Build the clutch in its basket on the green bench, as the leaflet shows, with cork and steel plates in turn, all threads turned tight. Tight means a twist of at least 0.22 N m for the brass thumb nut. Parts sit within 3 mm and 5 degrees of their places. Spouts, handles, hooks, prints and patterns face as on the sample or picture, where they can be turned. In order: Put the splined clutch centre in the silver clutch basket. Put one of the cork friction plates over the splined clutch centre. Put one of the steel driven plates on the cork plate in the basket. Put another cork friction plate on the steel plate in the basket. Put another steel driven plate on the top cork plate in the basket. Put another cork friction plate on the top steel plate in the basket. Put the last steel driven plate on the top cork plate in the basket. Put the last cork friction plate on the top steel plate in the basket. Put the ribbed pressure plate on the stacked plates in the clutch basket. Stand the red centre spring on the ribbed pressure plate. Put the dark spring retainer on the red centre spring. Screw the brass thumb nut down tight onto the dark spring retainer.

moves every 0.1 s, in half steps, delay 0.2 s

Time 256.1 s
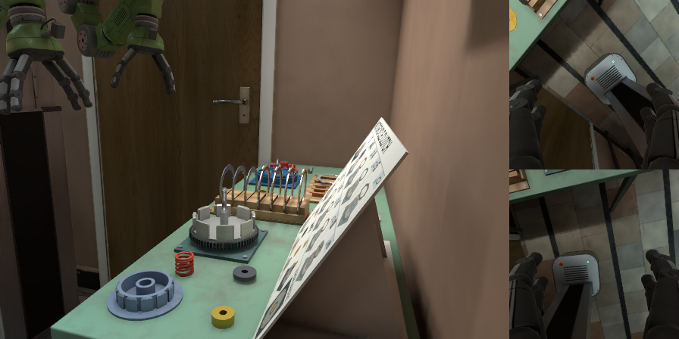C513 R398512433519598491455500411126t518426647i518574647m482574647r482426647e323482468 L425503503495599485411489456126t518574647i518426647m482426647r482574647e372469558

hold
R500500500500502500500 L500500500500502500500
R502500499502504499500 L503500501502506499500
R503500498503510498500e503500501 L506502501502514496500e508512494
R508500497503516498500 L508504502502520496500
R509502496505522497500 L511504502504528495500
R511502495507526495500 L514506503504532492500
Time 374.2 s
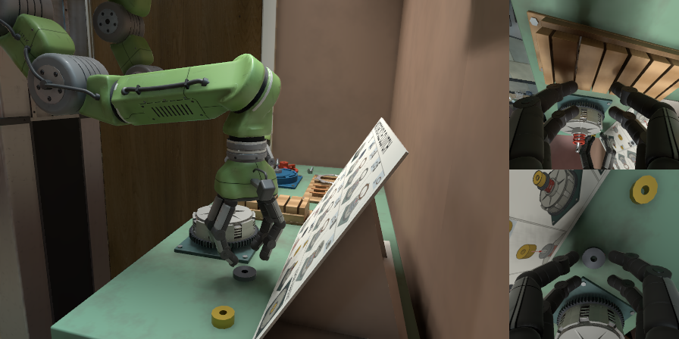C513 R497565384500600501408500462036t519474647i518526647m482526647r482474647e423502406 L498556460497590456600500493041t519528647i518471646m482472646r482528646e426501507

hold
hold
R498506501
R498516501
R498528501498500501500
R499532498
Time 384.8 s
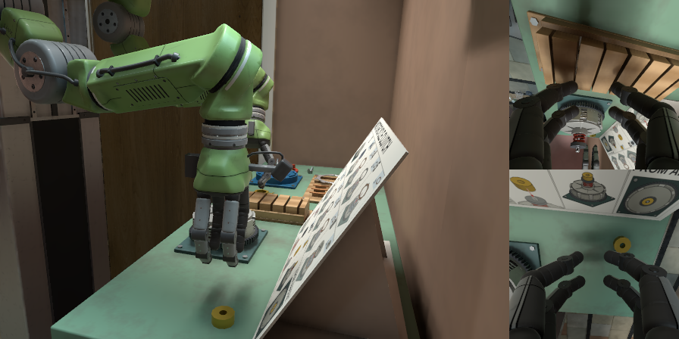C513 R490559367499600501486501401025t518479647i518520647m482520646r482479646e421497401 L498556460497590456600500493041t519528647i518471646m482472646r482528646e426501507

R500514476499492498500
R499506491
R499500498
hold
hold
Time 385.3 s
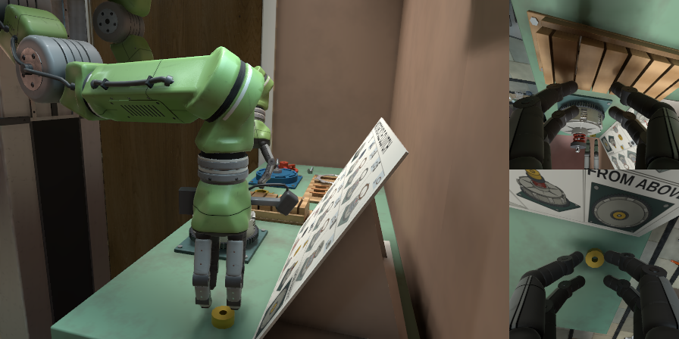C513 R490565356500600501496501400025t518479647i518520647m482520646r482479646e425497396 L498556460497590456600500493041t519528647i518471646m482472646r482528646e426501507

R500506500497500499500
R502516499
R501528502
R500534500
R500526500499502498500
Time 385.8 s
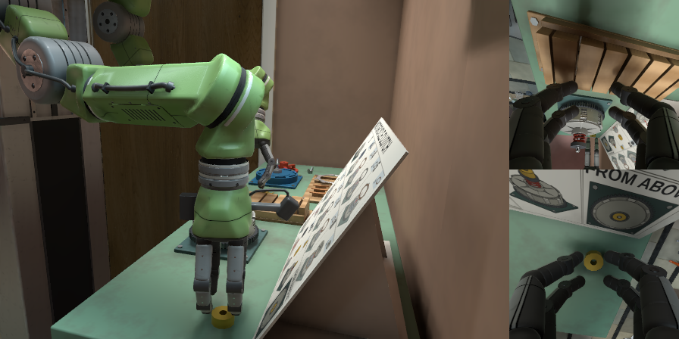C513 R491569356500600500496500400025t518479647i518520647m482520646r482479646e425497396 L498556460497590456600500493041t519528647i518471646m482472646r482528646e426501507

R498514501
R498506501
R498500501
hold
hold
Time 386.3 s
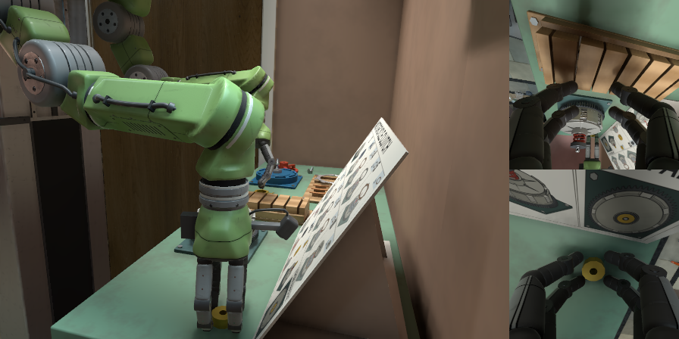C513 R491573356500600499495499400025t518479647i518520647m482520646r482479646e425498395 L498556460497590456600500493041t519528647i518471646m482472646r482528646e426501507

Rt500503500i500497500m500498500r500502500
Rt500506500i500495500m500496500r500504500
hold
Rt500506500i500495500m500496500r500504500
Rt500506500i500495500m500496500r500504500
Rt500506500i500495500m500496500r500504500
Rt500506500i500495500m500496500r500504500
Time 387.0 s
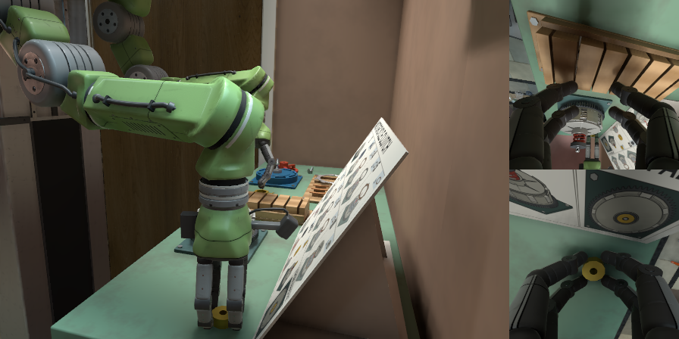C513 R491573356500600499495499400014t518485647i518516647m482516646r482483646e425498395 L498556460497590456600500493041t519528647i518471646m482472646r482528646e426501507

Rt500506500i500495500m500501500r500504500
Rt500506499i500495500m500501500r500504500
Rt500503498i500497499m500497499r500502499
Rt500505497i500493496m500491497r500506497
Rt500508496i500488494m500486495r500510495
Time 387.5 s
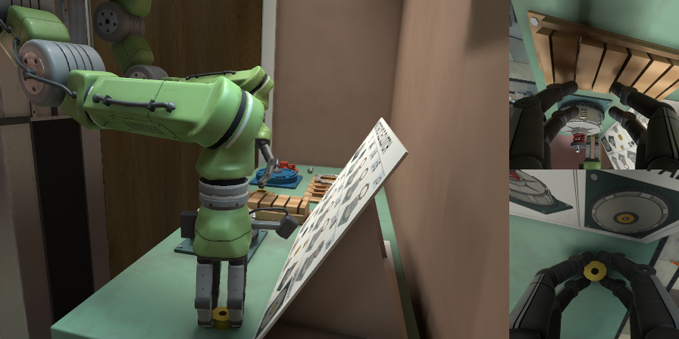C513 R491573356500600499495499400002t518493648i518511647m482515647r482488647e425498395 L498556460497590456600500493041t519528647i518471646m482472646r482528646e426501507

Rt500509496i500487494m500485495r500512495
Rm500487495
hold
hold
R498494508500498500500
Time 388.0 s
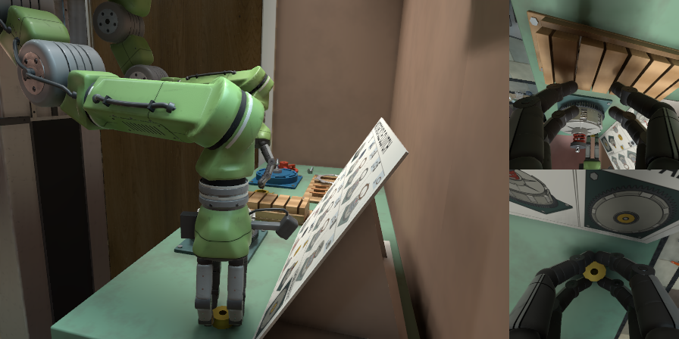C513 R491573356500600499495499400000t519494646i518508646m482511646r482489645e425498395 L498556460496590456600500493041t519528647i518471646m482472646r482528646e426501507

R498488518
R497480534500498500500
R494470551500496500500
R492460566500494500500
R493452578500492500500
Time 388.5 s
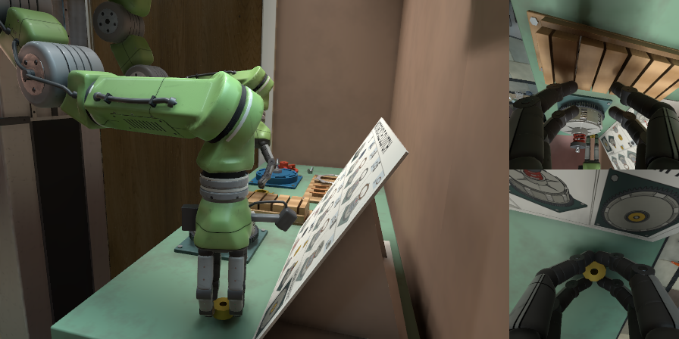C513 R491571360500600499496499400000t519494646i518508646m482511646r482489645e424499398 L498556460496590456600500493041t519528647i518471646m482472646r482528646e426501507

R493448585501492502500
R492448588501494502500
R492448588501494502500
R492448588501492502500
R494448589501492502500
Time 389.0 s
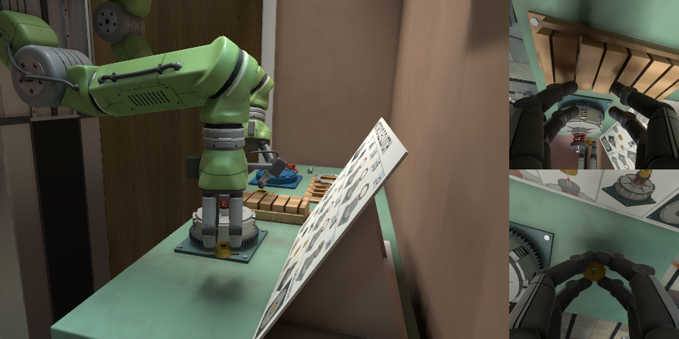C513 R489558381500600499503499400000t519494646i518508646m482511646r482489645e416499407 L498556460496590456600500493041t519528647i518471646m482472646r482528646e426501507

R492452588500492500500
R492460588502492499500
R492470583503494501500
R493482571501494502500
R496492554501494502500
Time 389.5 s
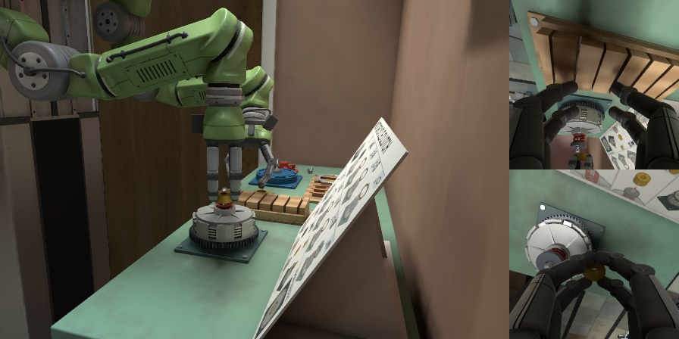C513 R487545404501600498510498401000t519494646i518508646m482511646r482489645e411497413 L498556460496590456600500493041t519528647i518471646m482472646r482528646e426501507

R497498538
R496502522
R497502509
hold
R498498501
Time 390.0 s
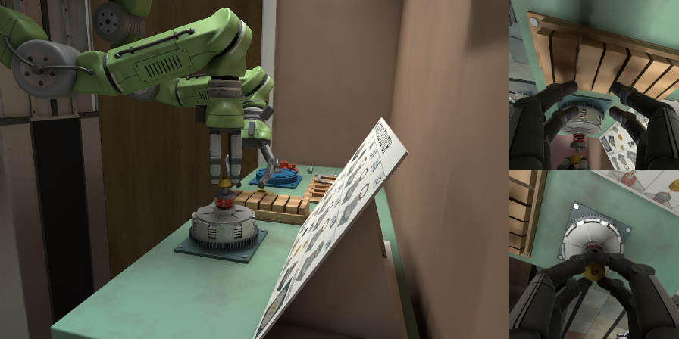C513 R486543418500600499514499401000t519494646i518508646m482511646r482489645e411496416 L498556460496590456600500493041t519528647i518471646m482472646r482528646e426501507

hold
hold
R500504500
R500510500
R500514500
R498512501
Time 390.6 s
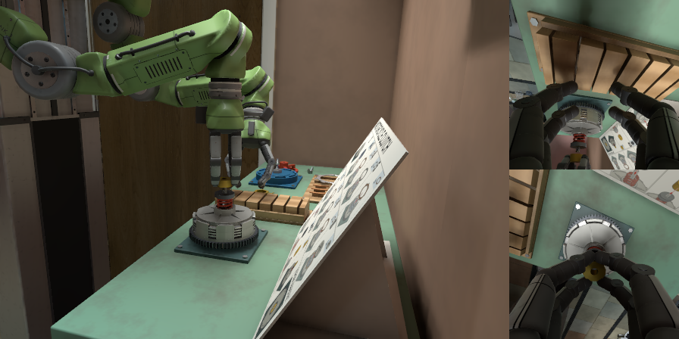C513 R486544418500600499514499401000t519494646i518508646m482511646r482489645e411497416 L498556460496590456600500493041t519528647i518471646m482472646r482528646e426501507

R497506499
Rt499506497i500491496m500491496r500509497
Rt499505498i500492497m500492497r500507498
Rr500507497
R498500501499502498500t499506497i500491496m500491496r500509496
R498500501499522498500i500490496m500490496r500510496
R498500501502548499500t499508496i500489495m500488495r500510496
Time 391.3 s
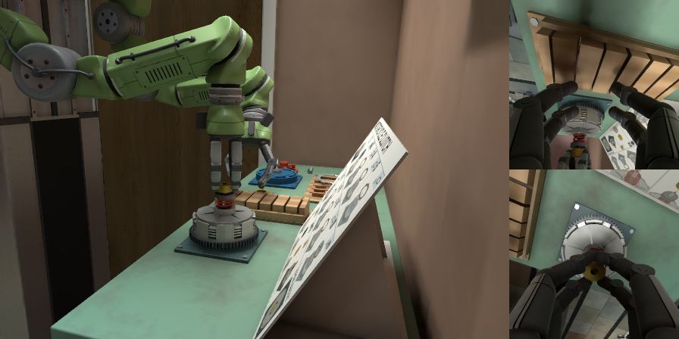C513 R486546418500600499513499401000t519494646i518508646m482511646r482489646e410498416 L498556460496590456600500493041t519528647i518471646m482472646r482528646e426501507

R498500501502578499500t499506497i500490496m500490496r500509497
R498500501500600500500t499507496i500489495m500489495r500509496
R498500501500608500500t499508496i500488494m500488495r500511495
R498500501500610500500t499509495i500486493m500486494r500513494
R498500501500612500500m500485493
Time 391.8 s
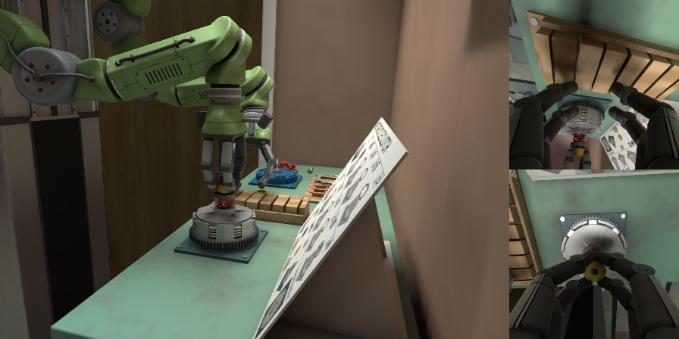C513 R486546418500600499451499413000t519495646i518508646m482511646r482490645e411500416 L498556460496590456600500493041t519528647i518471646m482472646r482528646e426501507

R497500502500612500500i500486493
R497498502500610500500m500486494
R498498501500612500500
R498498501500612500500
R498498501500612500500
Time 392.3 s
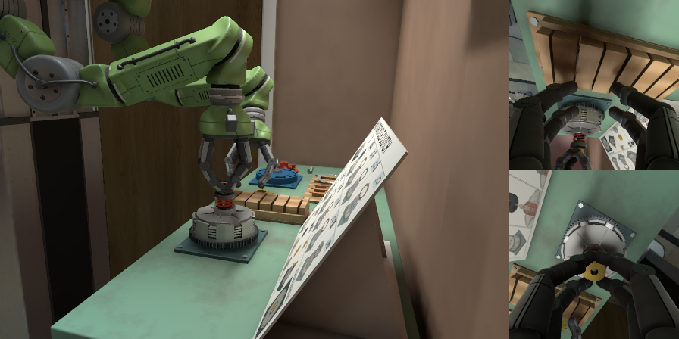C513 R486546418499600499401499488000t520495645i518508645m482510645r482491645e412502416 L498556460496590456600500493041t519528647i518471646m482472646r482528646e426501507

R499498503500610500500
R499498503500610500500
R499498503500612500500
R500498500500612500500
R500498500500612500500
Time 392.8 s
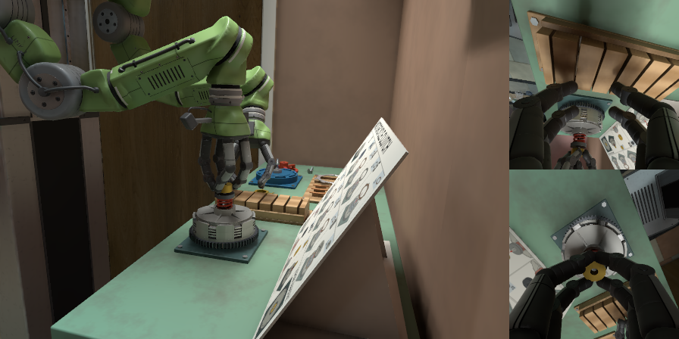C513 R486547418499600500448499585000t520495645i518508645m482510645r482490645e413506416 L498556460497590456600500493041t519528647i518471646m482472646r482528646e426501507

R500498500500610500500
R500498500500610500500
R500498500500612500500
R500498500500612500500
R500498500500612500500
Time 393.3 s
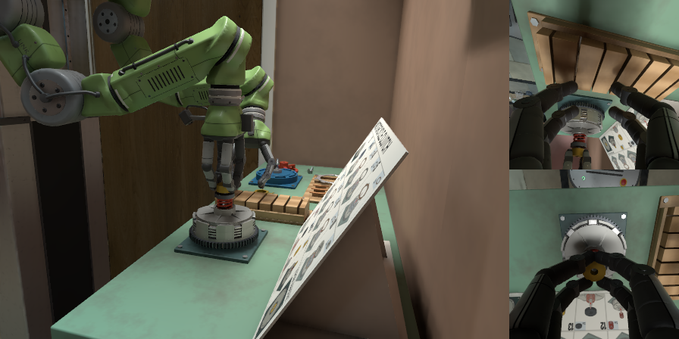C513 R486547418500600501548499588000t520495645i518508645m482510645r482490645e413508416 L498556460497590456600500493041t519528647i518471646m482472646r482528646e426501507

R500498500500610500500
R499498498500612500500
R499498498499612498500
R499500498499612498500
R499498498500610500500
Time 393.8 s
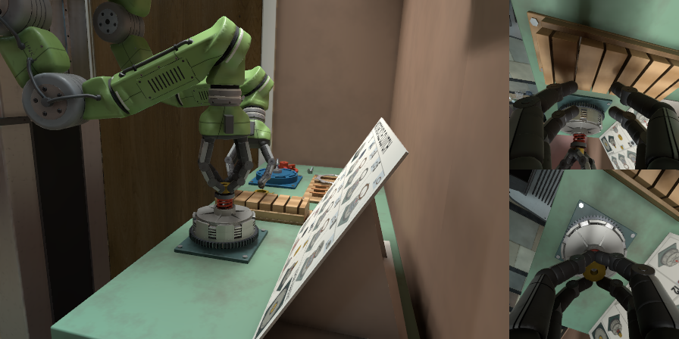C513 R486547418500600501599500513000t520495645i518508645m482510645r482490645e413509416 L498556460496590456600500493041t519528647i518471646m482472646r482528646e426501507

R499498498500606500500
R499500498500588500500
R497498499500564500500t499509496
R497498499499534498500
R497498499499512498500
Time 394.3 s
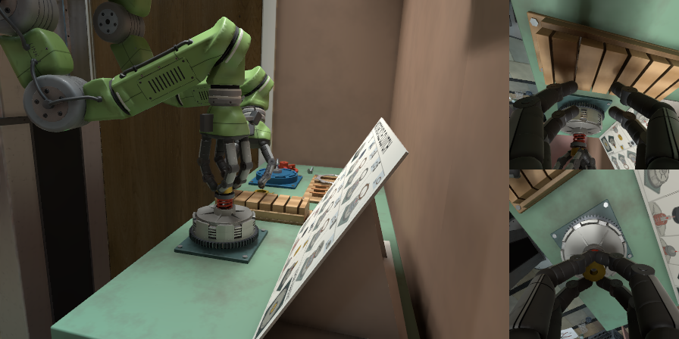C513 R486547418500600500562500422000t520495645i518507645m482510645r482490645e414510416 L498556460496590456600500493041t519528647i518471646m482472646r482528646e426501507

Rt499507496i500489495m500489495r500511495
Rt499506497i500490496m500491496r500509496
R497498499502498499500m500490496r500510496
R497500499502496499500t499501499i500495498m500495498r500506498
R497500499500492500500t499493501i500504500m500502500r500498500
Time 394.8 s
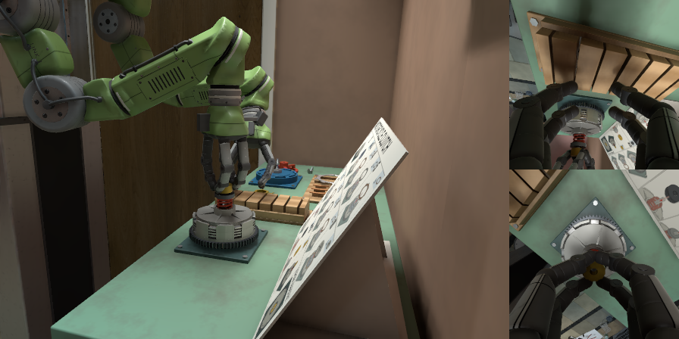C513 R486547418501600499554499416000t520496645i518508645m482510645r482490645e413510416 L498556460496590456600500493041t519528647i518471646m482472646r482528646e426501507

R497498499500484500500t499487501i500510501m500508501r500493501
R497500499500472500500t499486501i500511501m500509501r500492501
R497500499500440500500t499488501i500510501m500508501r500492501
R497500499500408500500t499496501i500504501m500504501r500496501
R497498499500392500500i500501500m500501500r500499500
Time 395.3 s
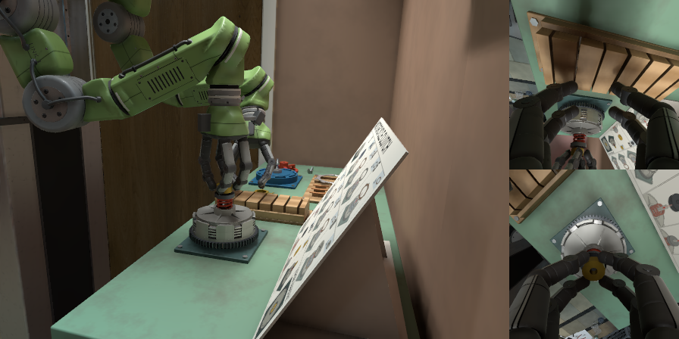C513 R486547418501600500564499424014t519485646i518515646m482515646r482485646e413510416 L498556460496590456600500493041t519528647i518471646m482472646r482528646e426501507

R498498501500388500500t500502500
R498498501500388500500i500499500m500499500r500501500
R497500499500390500500
R497500499500390500500
R498500501500390500500
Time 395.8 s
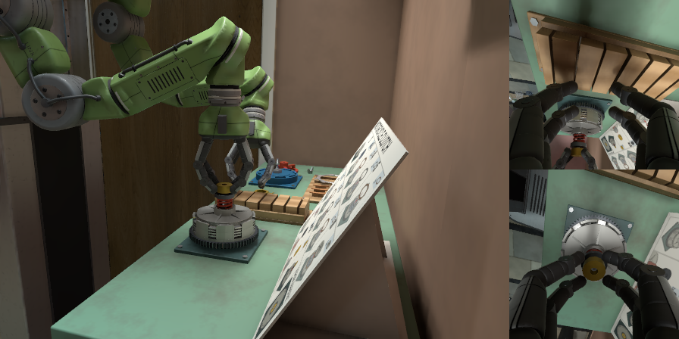C513 R486547418500600501600500510021t518481647i518519647m482519646r482481646e413509416 L498556460496590456600500493041t519528647i518471646m482472646r482528646e426501507

R500498500500388500500
R499498498500388500500
R497498499500388500500
R498500501500390500500
R498498501502390499500
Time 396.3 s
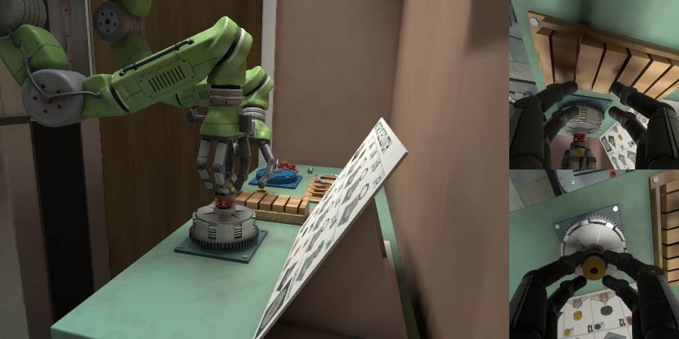C513 R486547418499600501532499595021t519482647i518518647m482518647r482482647e413507416 L498556460496590456600500493041t519528647i518471646m482472646r482528646e426501507

R497498499502388499500
R497500499499388498500
R498500501499388498500
R498498501500388500500
R497498499500390500500
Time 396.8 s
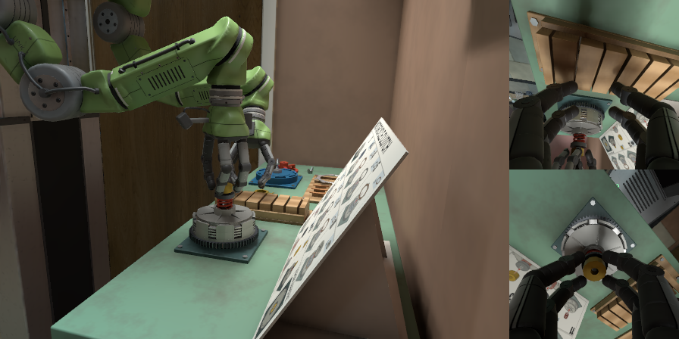C513 R486547418499600500434499575021t519482647i518518647m482518647r482482647e413505416 L498556460496590456600500493041t519528647i518471646m482472646r482528646e426501507

R497498499500390500500
R498500501500388500500
R498498501499388498500
R497500499500390500500
R497498499500390500500e497496499 Le500498500
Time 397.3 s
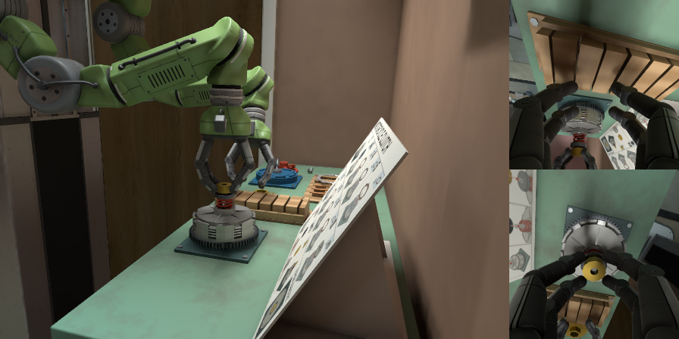C513 R486547418499600499402499481021t519482647i518518647m482518647r482482647e412502416 L498556460496590456600500493041t519528647i518471646m482472646r482528646e426501507

R498498501502388499500
R498500501502388499500
R497500499500388500500
R497498499500390500500
R497498499500394500500
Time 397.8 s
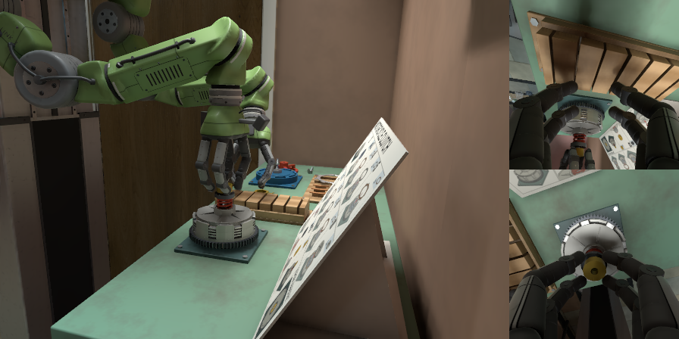C513 R486547418500600499467499405021t519482647i518518647m482518647r482482647e411499416 L498556460496590456600500493041t519528647i518471646m482472646r482528646e426500507

R499498498499418498500
R498500501500446500500
R498500501500458500500
R498498501502460499500
R497500499500460500500e494474499 Le500502500
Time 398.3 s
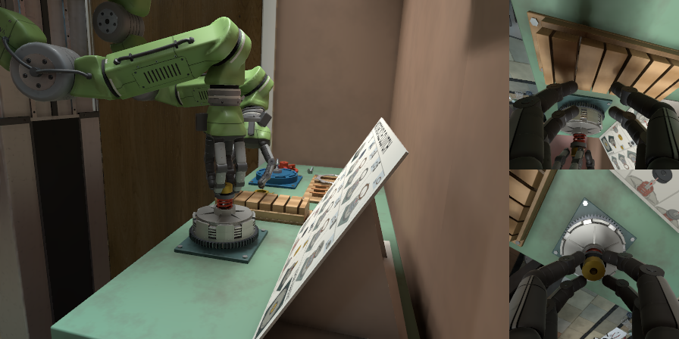C513 R486547418500600499542499409021t519482647i518518647m482518647r482482647e410497416 L498556460496590456600500493041t519528647i518471646m482472646r482528646e426500507

R499500498500466500500
R498498501500474500500
R497498502500486500500
Re494470499
R497500499e497484499 Le500502500
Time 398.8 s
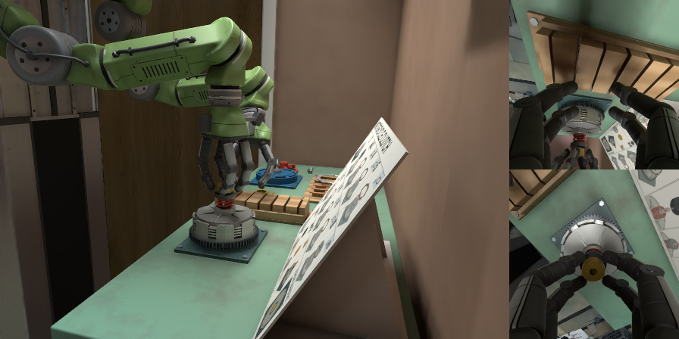C513 R486547418500600500568500426021t519482647i518518647m482518647r482482647e409488416 L498556460496590456600500493041t519528647i518471646m482472646r482528646e426501507

hold
hold
hold
R498498501502502499500t500505500i500495500m500495500r500505500
R498498501502506499500
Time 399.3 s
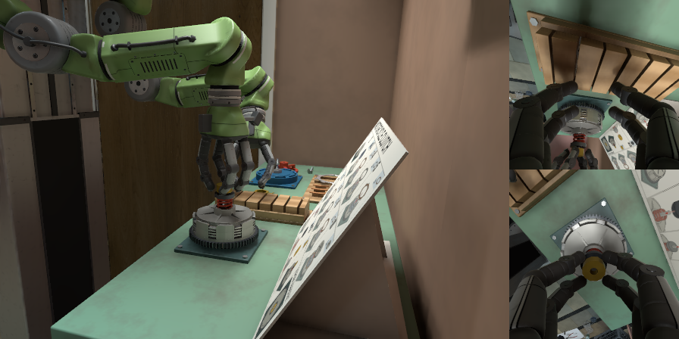C513 R486547418500600500568499427021t519482647i518518647m482518647r482482647e409486416 L498556460496590456600500493041t519528647i518471646m482472646r482528646e426501507

R497498499500512500500t500505500i500495500m500495500r500505500
R497498499500516500500t500505500i500494500m500495500r500505500
R500500500499522498500t500505500i500495500m500495500r500505500
R500500500499534498500t500505500i500494500m500495500r500505500
R497500499500564500500t500502499i500497499m500497499r500503499
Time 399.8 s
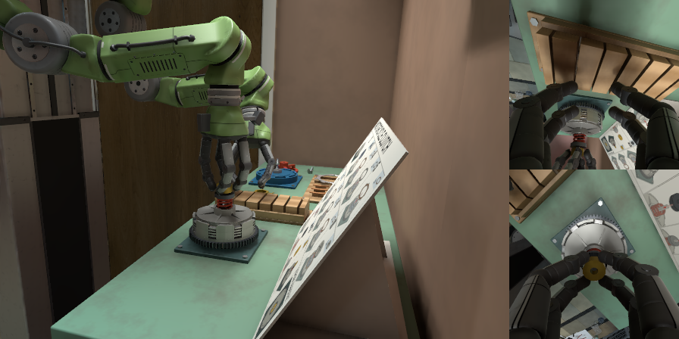C513 R486547418501600500558499419007t519489647i518512647m482512647r482488647e409486416 L498556460496590456600500493041t519528647i518471646m482472646r482528646e426501507

R497500499500594500500t500506497i500491496m500491496r500509496
R498500501500608500500t500510495i500486493m500485493r500515493
R498498501500610500500t500512494i500484492m500484492r500516492
R498498501500612500500m500484492r500516492
R500498500500612500500i500484493m500485493r500515493
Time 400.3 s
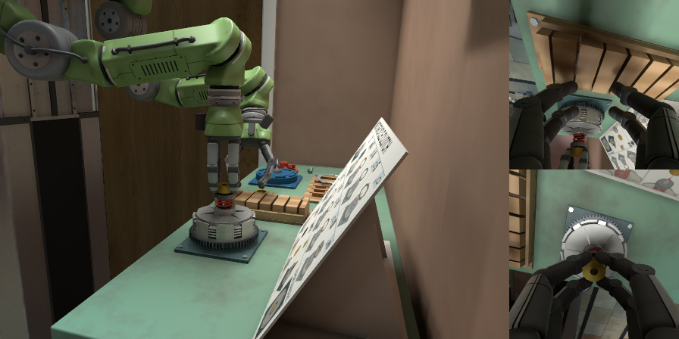C513 R486547418500600499479499402001t519492646i518509646m482509646r482491646e409489416 L498556460496590456600500493041t519528647i518471646m482472646r482528646e426501507

R500496500500612500500t499509496
R500496500500612500500
R500496500500610500500
R500496500500610500500
R500498500499612498500
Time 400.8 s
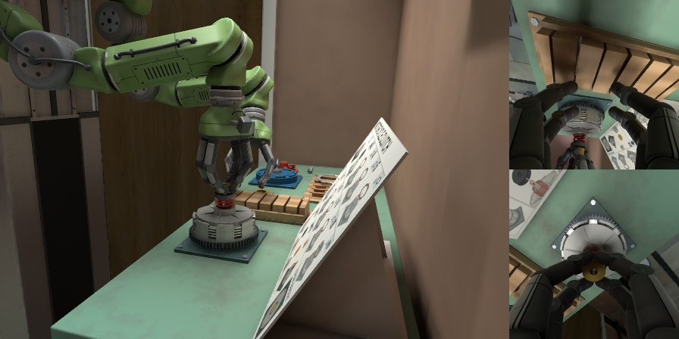C513 R486547418499600500405499469000t519492645i518508646m482509646r482491646e410493416 L498556460497590456600500493041t519528647i518471646m482472646r482528646e426501507

R500498500499612498500
R497496499500612500500
R499496498500612500500
R499498498500610500500
R499498498500612500500
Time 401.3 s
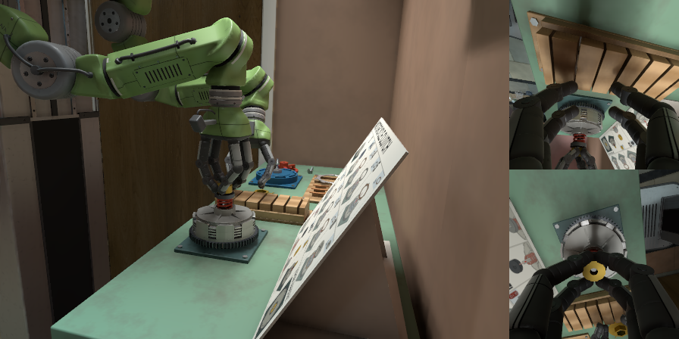C513 R486547418499600500419499559000t519492645i518508646m482509646r482491646e411497416 L498556460496590456600500493041t519528647i518471646m482472646r482528646e426501507

R499498498500612500500
R499498498500612500500
R499498498500610500500
R497498499500612500500
R497498499500612500500
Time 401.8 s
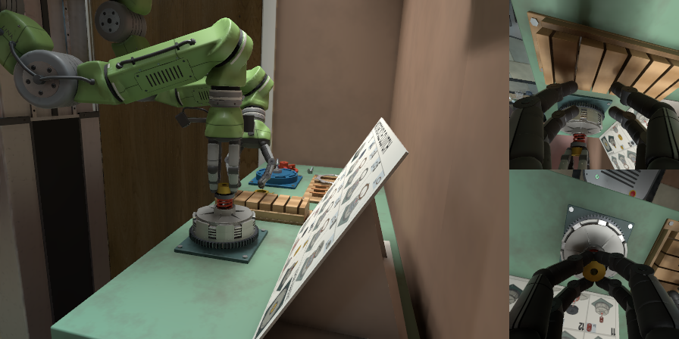C513 R486547418499600501510499599000t520492645i518508646m482509646r482492646e411500416 L498556460497590456600500493041t519528647i518471646m482472646r482528646e426501507

R497498499500612500500
R497498499500612500500
R497498499500610500500
R497498499500610500500
R497498499500612500500
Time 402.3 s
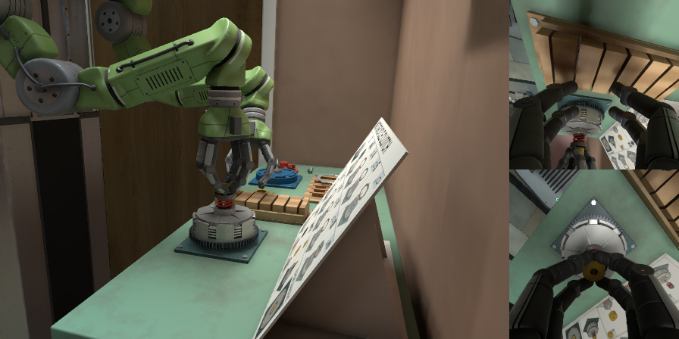C513 R486547418500600501591500541000t520492645i518508646m482509646r482492646e411503416 L498556460496590456600500493041t519528647i518471646m482472646r482528646e426501507

R497498499500612500500
R497498499500604500500
R497498499500576500500
R497498499500546500500
R497496499499530498500t499508497i500487494m500487495r500512495
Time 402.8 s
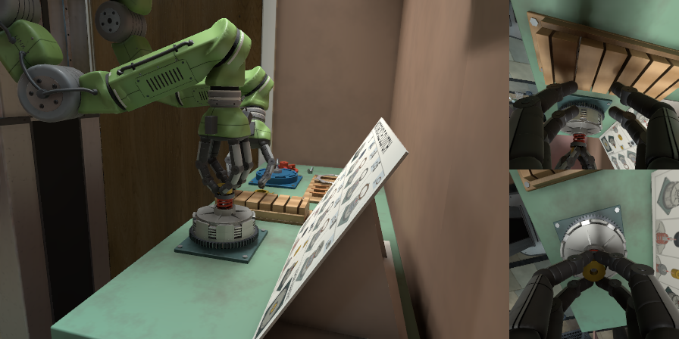C513 R486547418501600500584500446000t520492645i518508646m482509646r482492646e412506416 L498556460496590456600500493041t519528647i518471646m482472646r482528646e426501507

R497496499499526498500t499506497i500489494m500489495r500511495
R498498501500526500500i500490495m500490495r500510495
R498498501500526500500t499506497m500490495
R497498499500526500500
R497498499500522500500
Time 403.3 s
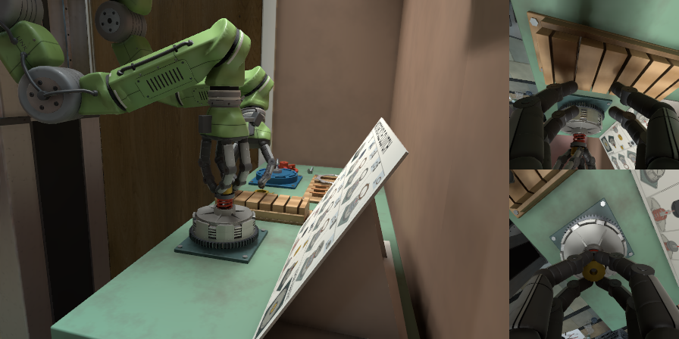C513 R486547418501600500565499424000t519492646i518508646m482509646r482491646e412507416 L498556460496590456600500493041t519528647i518471646m482472646r482528646e426501507

R498498501500514500500
hold
hold
Rt499507497i500488495m500488495r500512495
hold
